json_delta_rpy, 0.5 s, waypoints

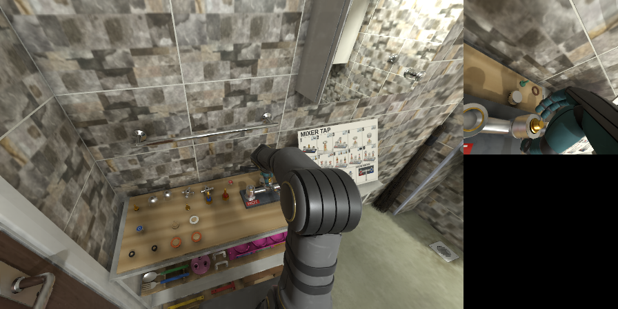R 486 -151 115, -15 -14 -98, 82 -57 -4, 44, tips 12 12 104, 20 68 105, 5 68 105. Camera 22 136 668, 75 -21 -63, -27 -96 0

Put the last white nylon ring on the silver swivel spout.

{"arm": {"position": {"x": -10.5, "y": 75.7, "z": 35.6}, "rotation": {"roll": 0.1, "pitch": 0.3, "yaw": 0.0}, "thumb": {"thumb_x": 0.1, "thumb_y": -1.5, "thumb_z": -0.2}, "index": {"index_x": 0.3, "index_y": -0.5, "index_z": 0.0}, "middle": {"middle_x": 0.0, "middle_y": -1.1, "middle_z": 0.6}}}
